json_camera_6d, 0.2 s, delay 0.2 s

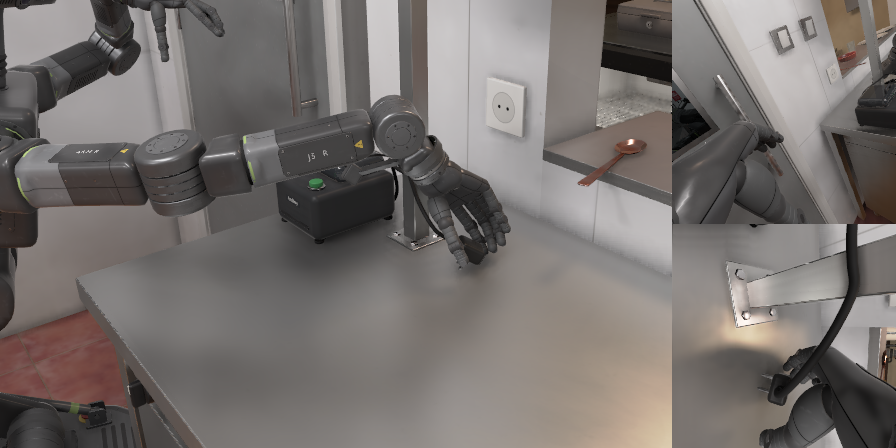R 198 40 1134, 39 92 -9, 51 -13 85, 78, tips 15 1 124, 20 97 124, 4 92 125, -13 92 122, -28 93 108. L -285 -355 1549, 42 89 16, -91 40 14, 96, tips 15 12 123, 21 -106 124, 4 -106 125, -13 -107 122, -28 -104 102. Camera 1448, -6 -90 -43
{"right": {"position": [0.198, 0.040, 1.134], "rotation": [-0.768, 0.377, 0.517, 0.508, -0.132, 0.851], "gripper": 0.078, "thumb": [0.015, 0.001, 0.124], "index": [0.020, 0.097, 0.124], "middle": [0.004, 0.092, 0.125], "ring": [-0.013, 0.092, 0.122], "little": [-0.028, 0.093, 0.108]}, "left": {"position": [-0.285, -0.355, 1.549], "rotation": [-0.056, 0.205, -0.977, -0.907, 0.398, 0.135], "gripper": 0.096, "thumb": [0.015, 0.012, 0.123], "index": [0.021, -0.106, 0.124], "middle": [0.004, -0.106, 0.125], "ring": [-0.013, -0.107, 0.122], "little": [-0.028, -0.104, 0.102]}}

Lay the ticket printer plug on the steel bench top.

{"right": {"position": [0.195, 0.029, 1.128], "rotation": [-0.771, 0.376, 0.514, 0.507, -0.128, 0.853], "gripper": 0.076, "thumb": [0.015, 0.001, 0.124], "index": [0.022, 0.093, 0.126], "middle": [0.004, 0.093, 0.125], "ring": [-0.013, 0.092, 0.122], "little": [-0.027, 0.094, 0.107]}, "left": {"position": [-0.285, -0.355, 1.548], "rotation": [-0.056, 0.206, -0.977, -0.907, 0.398, 0.136], "gripper": 0.096, "thumb": [0.015, 0.012, 0.123], "index": [0.021, -0.106, 0.124], "middle": [0.004, -0.106, 0.125], "ring": [-0.013, -0.107, 0.122], "little": [-0.028, -0.104, 0.102]}}
